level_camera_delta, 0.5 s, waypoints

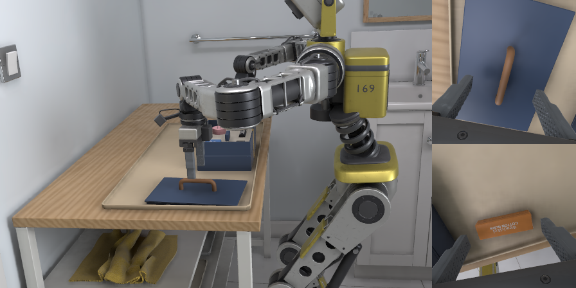R 83 481 1693, 0 100 0, 26 0 97, 97. L -74 456 1212, 0 100 0, 22 0 98, 83. Base. Camera 534, -2 31 95, 100 5 0

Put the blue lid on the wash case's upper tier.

R501525500501500501501 L500500500 B500500500
